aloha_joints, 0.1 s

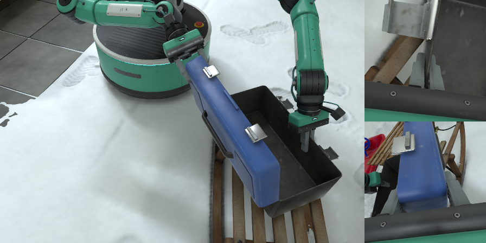R joints 59 -21 -79 74 6 -50 68, 544 423 520, 60 71 -37, 67 -70 -24, 55. L joints 2 68 -6 74 -122 59 35, 515 779 319, 32 26 -91, 69 -72 3, 4. Torso joints 167. Camera 1179 626 1076, -61 -24 -75, -37 93 1
[0.043, 1.192, -0.107, 1.284, -2.137, 1.032, 0.617, 0.04, 1.032, -0.358, -1.383, 1.285, 0.106, -0.866, 1.194, 0.50, 0.167]

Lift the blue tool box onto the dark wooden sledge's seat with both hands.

[0.029, 1.188, -0.092, 1.280, -2.120, 1.011, 0.612, 0.00, 1.028, -0.352, -1.388, 1.284, 0.118, -0.846, 1.183, 0.41, 0.168]
